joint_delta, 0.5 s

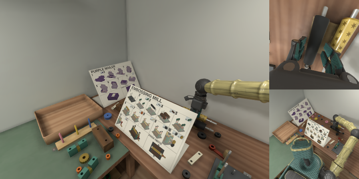R joints 113 12 57 78 120 69 -24, 848 46 67, 0 1 -100, 98 -21 0, 58. Torso joints 594. Base. Camera 127 50 597, 74 48 -47, 55 -84 0

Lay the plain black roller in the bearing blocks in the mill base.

R482498491503486478511500 B500500500
